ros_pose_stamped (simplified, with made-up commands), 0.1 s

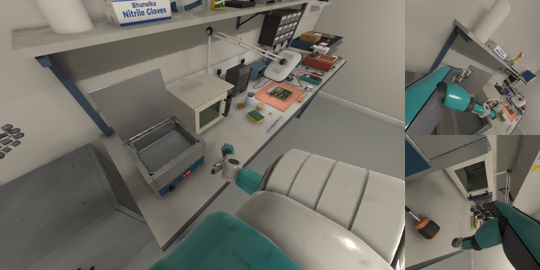R 239 -352 123, 9 -45 -89, 82 -47 32, 52, tips 10 0 82, 14 62 83, 3 61 82, -8 62 80, -18 63 70. L 397 96 456, -10 -99 3, -99 10 8, 63, tips 10 8 81, 14 -69 82, 3 -70 83, -8 -70 80, -19 -69 68. Camera 74 -53 632, 48 -44 -76, -68 -74 0
right_pose: {position: {x: 0.2391, y: -0.3519, z: 0.1229}, orientation: {x: 0.855, y: 0.462, z: -0.071, w: 0.223}}
right_gripper: {position: 0.0517}
right_thumb: {thumb_x: 0.0099, thumb_y: 0.0001, thumb_z: 0.0821}
right_index: {index_x: 0.0139, index_y: 0.0619, index_z: 0.0827}
right_middle: {middle_x: 0.0029, middle_y: 0.0615, middle_z: 0.0824}
right_ring: {ring_x: -0.0081, ring_y: 0.0618, ring_z: 0.0804}
right_little: {little_x: -0.0180, little_y: 0.0630, little_z: 0.0705}
left_pose: {position: {x: 0.3973, y: 0.0959, z: 0.4559}, orientation: {x: 0.488, y: -0.496, z: 0.460, w: 0.551}}
left_gripper: {position: 0.0634}
left_thumb: {thumb_x: 0.0099, thumb_y: 0.0076, thumb_z: 0.0814}
left_index: {index_x: 0.0139, index_y: -0.0694, index_z: 0.0821}
left_middle: {middle_x: 0.0026, middle_y: -0.0697, middle_z: 0.0827}
left_ring: {ring_x: -0.0083, ring_y: -0.0702, ring_z: 0.0802}
left_little: {little_x: -0.0186, little_y: -0.0686, little_z: 0.0676}

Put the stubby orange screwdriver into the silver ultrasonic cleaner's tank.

right_pose: {position: {x: 0.2388, y: -0.3522, z: 0.1224}, orientation: {x: 0.855, y: 0.462, z: -0.071, w: 0.223}}
right_gripper: {position: 0.0518}
right_index: {index_x: 0.0139, index_y: 0.0621, index_z: 0.0827}
right_middle: {middle_x: 0.0030, middle_y: 0.0616, middle_z: 0.0824}
right_ring: {ring_x: -0.0081, ring_y: 0.0619, ring_z: 0.0804}
right_little: {little_x: -0.0180, little_y: 0.0632, little_z: 0.0706}
left_pose: {position: {x: 0.3968, y: 0.0963, z: 0.4552}, orientation: {x: 0.488, y: -0.497, z: 0.460, w: 0.551}}
